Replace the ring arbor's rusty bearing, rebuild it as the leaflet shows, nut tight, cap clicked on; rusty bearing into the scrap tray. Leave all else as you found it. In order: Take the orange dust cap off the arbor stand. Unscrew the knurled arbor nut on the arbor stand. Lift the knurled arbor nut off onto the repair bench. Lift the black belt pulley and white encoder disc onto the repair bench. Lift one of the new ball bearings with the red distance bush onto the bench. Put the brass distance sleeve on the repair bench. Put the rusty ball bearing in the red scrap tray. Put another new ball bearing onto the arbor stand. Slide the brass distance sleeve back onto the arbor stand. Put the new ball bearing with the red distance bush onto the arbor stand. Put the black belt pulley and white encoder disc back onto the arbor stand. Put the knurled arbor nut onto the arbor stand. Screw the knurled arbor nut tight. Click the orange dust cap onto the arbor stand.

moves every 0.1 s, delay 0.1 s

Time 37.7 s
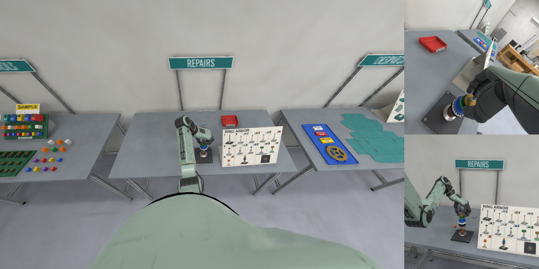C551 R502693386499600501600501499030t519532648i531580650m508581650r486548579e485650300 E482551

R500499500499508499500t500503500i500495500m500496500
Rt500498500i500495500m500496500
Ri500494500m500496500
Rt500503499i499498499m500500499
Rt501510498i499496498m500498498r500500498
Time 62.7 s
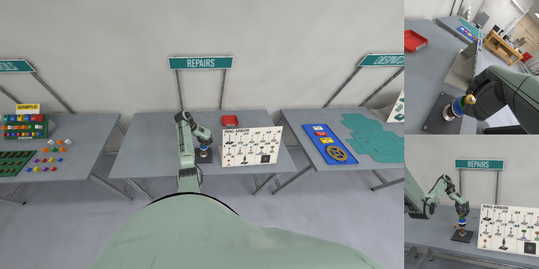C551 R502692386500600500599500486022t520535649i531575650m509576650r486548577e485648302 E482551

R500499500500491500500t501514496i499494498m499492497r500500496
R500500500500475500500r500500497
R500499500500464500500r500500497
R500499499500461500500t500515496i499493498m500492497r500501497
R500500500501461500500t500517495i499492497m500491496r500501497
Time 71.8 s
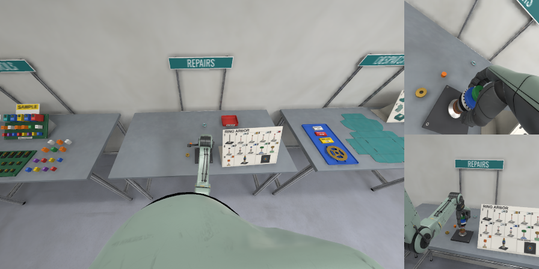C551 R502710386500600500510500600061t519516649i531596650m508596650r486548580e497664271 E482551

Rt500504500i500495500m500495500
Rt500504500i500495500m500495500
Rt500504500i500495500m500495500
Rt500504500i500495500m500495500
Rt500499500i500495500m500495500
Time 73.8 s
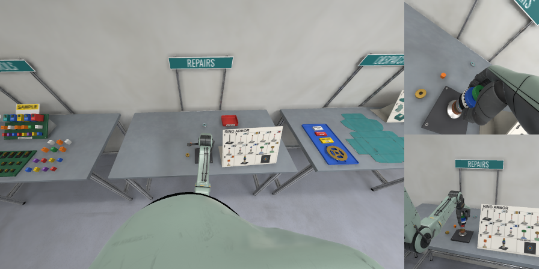C551 R502702386500600500510500600042t519523649i531584650m508583650r486550569e498664272 E482551

R500455500r500501498
R500455500
R498460501
R490475504499498500500
R481493508499496500500
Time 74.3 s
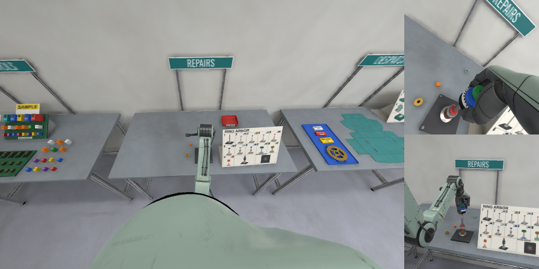C551 R499683388500600500508500600042t519523649i531584650m508583650r486551567e497662279 E482551

R471512512499495500500
R464524515500494500500
R461530516501493501500
R460532516501493501500
R461533515501494500500
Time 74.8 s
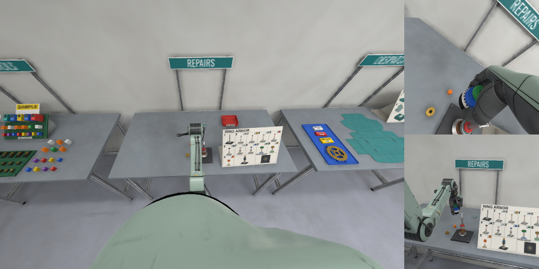C551 R480698396500600499496501600042t519523649i531584650m508583650r486551567e493660282 E482551

R461533515501494500500
R460533516501493501500
R461533516501493501500
R462533516501493501500
R464533514501494501500
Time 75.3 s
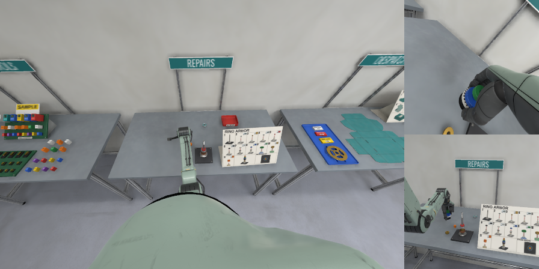C551 R461714404500600499485501599042t519523649i531584650m508583650r486551567e486656291 E482551

R470533512501495500500
R476533510501496500500
R483532506501497501500
R492530503
R498522500
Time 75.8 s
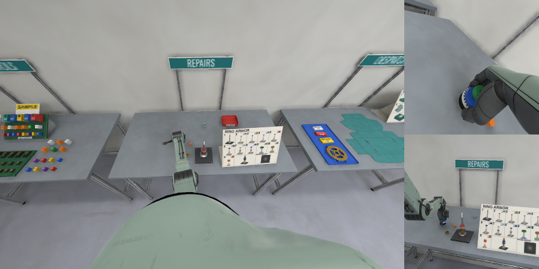C551 R449732408500600498478502598042t519523649i531584650m508583650r486551567e480648301 E482551

R500512500t500511498i500493498m500494498
R501505499t500505499i500497499m500497499
R501501500501500500500t501500500i500501500m500501500
R500500500t501500500
Rt500499500m500501500
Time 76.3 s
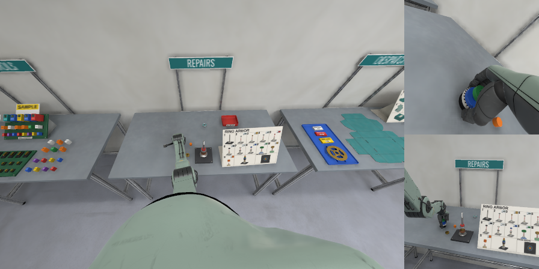C551 R449736409500600500478500598045t520521648i531585650m508584650r486551567e480647303 E482551

Ri500501500m500501500
Rt500499500i500502500m500502500
Rt500495500i500508500m500507500r500499502
Rt500491500i499514500m500514500r500498506
Rt500489500i499517499m500516499r500499506
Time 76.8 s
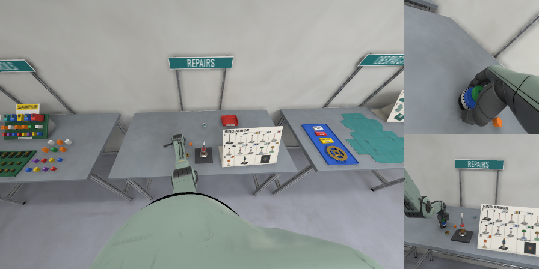C551 R449736409500600500478500598058t519516649i531593650m508592650r486550570e480647302 E482551

Rt500494500i500508499m500510499r500499507
Rt500499500i501501500m500503500r500499506
Rt500503500r500499505
Rm500498500
Ri500499500r500500502
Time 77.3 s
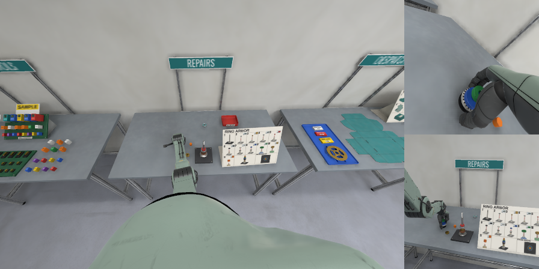C551 R449736408500600500478500598069t519512649i531600650m508600649r486548580e480647302 E482551

Rm500499500
hold
R500499500t500499500i500501500m500501500
R502490499t500496500i500504500m500504500
R505478498t500495500i500505500m500505500
R511470495
R519467492
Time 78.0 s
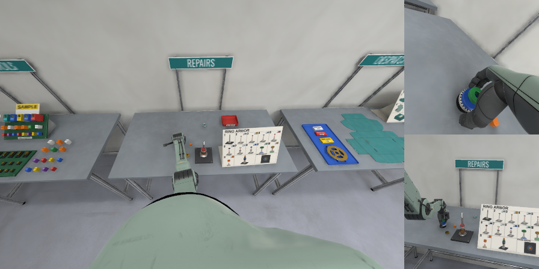C551 R451729408500600500478500598076t519509649i531604650m508604650r486548580e482651297 E482551

R522470491
R518478493
R513487496
R506495498
hold
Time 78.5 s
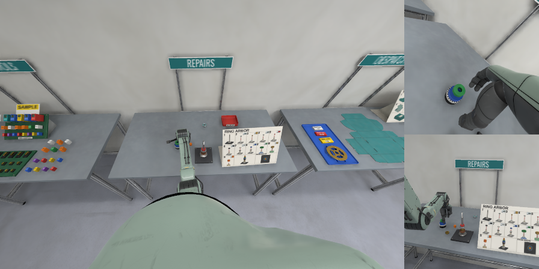C551 R459717404500600500478500598078t519508649i531605650m508605650r486548580e486655291 E482551

hold
hold
Ri499501500
Rt500496501i497506501m499486496
Rt500489501i493513501m498464481
Rt500483499i492515499m499455458
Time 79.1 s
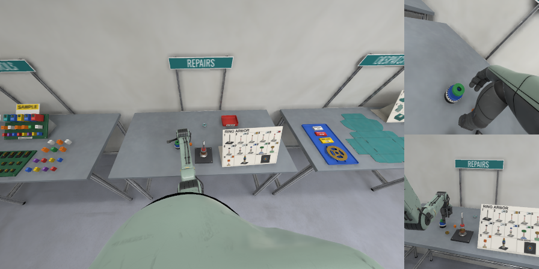C551 R459717404500600500478500598078t519503649i528612651m507588644r486548580e486655291 E482551

Rt500484498i492513497m501465447
hold
hold
Rm500499495
hold
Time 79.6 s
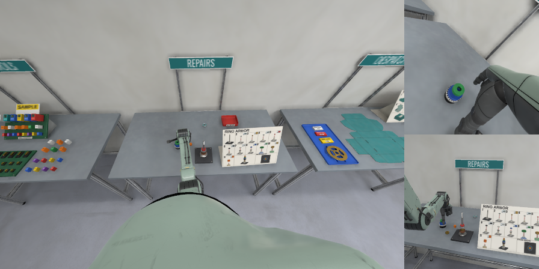C551 R459717404500600500478500598083t519487647i520625648m508553591r486548580e486655291 E482551

hold
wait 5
R511490496500504503500t501501501i500494502
R523480491500509506500t501505502i500489502
R533473487499512509500t500508501i499487501
R538469485499514510500t500510501i500488500
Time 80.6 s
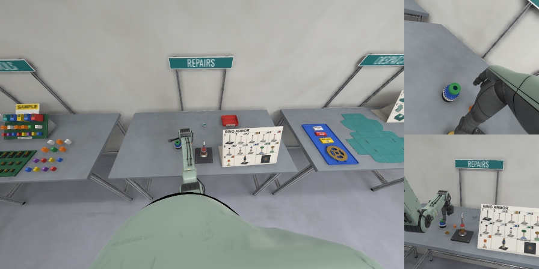C551 R466711401494600500487499599076t520489648i520616650m508553590r486548580e490658286 E482551

R539467484500515511500t500510500i500490500
R539467484500516511500i500490500
R539467484500516511500t500505499i500489500
R539467484501515511500t500503498i500495500
R540469483502515510500t500507500i500495500
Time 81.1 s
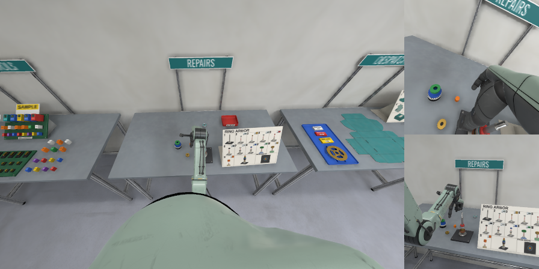C551 R488691392472596508519498598054t520503649i520598650m508553590r486548580e498663275 E482551

R539472483502515510500t500509500i500496500
R532482486502513508500t500511500
R524496489502510506500t499500500i500499500
R514515494501506503500t500503500i500495500m500500499r500500499
R505532498500502501500t500501500i500499500m501500500r501500500
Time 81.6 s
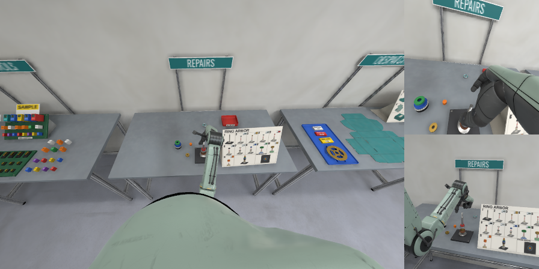C551 R503684386462591518539497592043t520511649i520595650m508553590r486548580e500666267 E482551

R500541501t500504500i500501500m501500500r501500500
R500544500t500505500i500502500m500500501r500500501
R500544499t500503500i500497500m499500500r499500500
R500543499t500507499i501492499m500500497r499500497
R500536499t500502500i500501500m500500499r500500499
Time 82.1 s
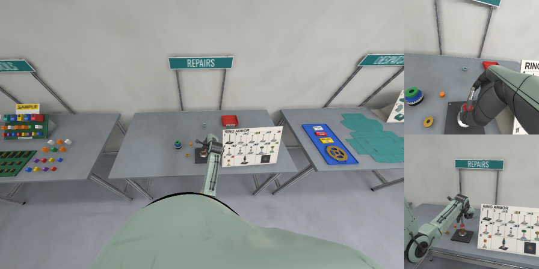C551 R503706386462591518539498592037t520516649i520592650m508553590r486548580e500667262 E482551

R500526500m500500501r500500501
R500514500
Rt500499500r500500501
hold
Rt500502500i500498500
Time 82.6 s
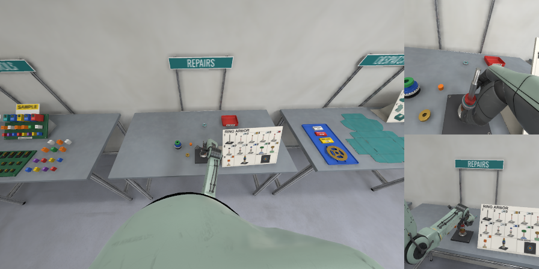C551 R503716386462591518539498592037t519518649i520594650m508553590r486548580e499667262 E482551

Rt500505500i500495500
Rt500505500
Rt500505500i500495500
Rt500504500i500495500
Rt500504500i500495500
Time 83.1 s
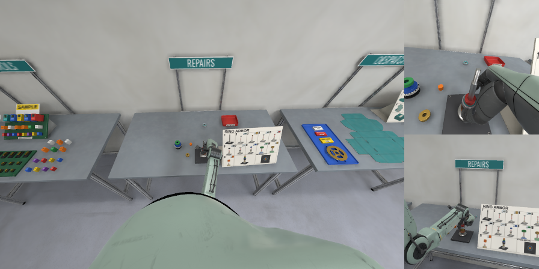C551 R503716386462591518540498592028t520524649i520588650m508553590r486548580e499667262 E482551

Rt500504500i500495500
Rt500504500i500495500
Rt500500499i500495500
Rt500501500i500498500
Rt500506499i500494499m500500499r500500499
